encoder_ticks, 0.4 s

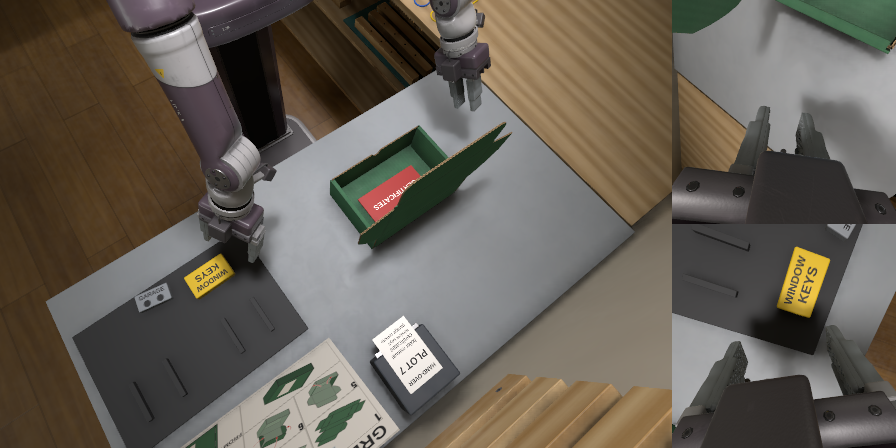R joints 7 35 31 89 -43 25 92, 472 -303 944, 8 -30 -95, -86 -50 8, 83. L joints 12 22 45 99 1 -18 -91, 487 277 956, 51 11 -85, -83 -17 -53, 30. Torso joints 800. Base. Camera 738 -274 1607, -26 22 -94, 58 82 3
2129,2442,2400,3061,1559,2328,3090,83,2180,2296,2559,3179,2054,1845,1017,30,800,0,0,2048

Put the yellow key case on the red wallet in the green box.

2242,2531,2397,2965,1651,2339,3204,83,2180,2296,2559,3179,2055,1844,1016,30,800,0,0,2048
